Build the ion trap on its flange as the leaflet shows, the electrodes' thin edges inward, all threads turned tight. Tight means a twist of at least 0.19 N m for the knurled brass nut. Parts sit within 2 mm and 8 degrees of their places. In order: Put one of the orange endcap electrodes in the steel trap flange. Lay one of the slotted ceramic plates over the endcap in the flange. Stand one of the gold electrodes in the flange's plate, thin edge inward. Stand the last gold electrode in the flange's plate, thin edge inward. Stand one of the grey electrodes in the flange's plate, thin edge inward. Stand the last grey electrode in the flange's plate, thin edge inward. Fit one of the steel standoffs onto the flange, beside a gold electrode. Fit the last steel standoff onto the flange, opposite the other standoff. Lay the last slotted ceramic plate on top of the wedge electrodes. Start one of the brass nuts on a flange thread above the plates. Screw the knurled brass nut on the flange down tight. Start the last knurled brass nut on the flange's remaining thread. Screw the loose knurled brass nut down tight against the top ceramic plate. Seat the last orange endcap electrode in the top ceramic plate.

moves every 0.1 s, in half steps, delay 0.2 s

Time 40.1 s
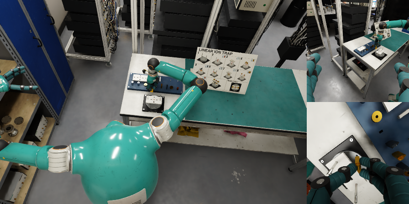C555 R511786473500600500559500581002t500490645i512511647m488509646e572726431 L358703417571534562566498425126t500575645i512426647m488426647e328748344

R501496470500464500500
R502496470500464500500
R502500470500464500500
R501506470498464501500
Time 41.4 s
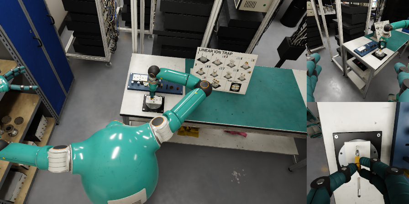C555 R512788460500600500508499600002t500490645i512511647m488509646e578724426 L358703417571534562566499425126t500575645i512426647m488426647e328748344

R501506497507514501500
R502506499
R500506500
R500508500
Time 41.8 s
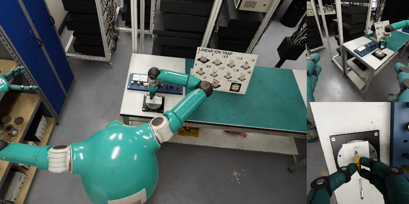C555 R512789460500600505516495599002t500490645i512511647m488509646e579724425 L358703417571534562566499425126t500575645i512426647m488426647e328748344

R500508500
R500506500
R500504500
R500504500t500510496m500491496
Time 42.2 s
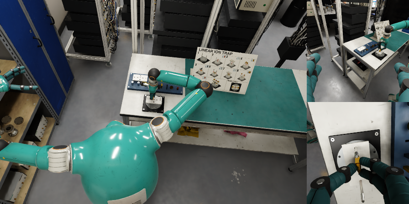C555 R512791460500600505517495598002t500490645i512511647m488509646e579725425 L358703417571534562566499425126t500575645i512426647m488426647e328748344

hold
hold
Rt500507497i500492497m500494497
Rt500503499i500497499m500498499
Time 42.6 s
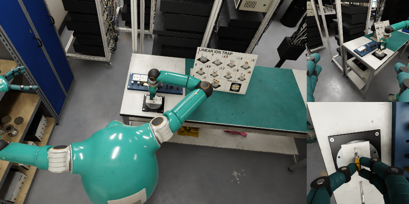C555 R512792460500600505517495598002t500490645i512510647m488509646e579725425 L358703417571534562566499425126t500575645i512426647m488426647e328748344

Rt500499500i500501500m500501500
Rt500498500i500502500m500502500
Rt500497500i500503500m500503500
Rt500496500i500504500m500504500
hold
Ri500502500
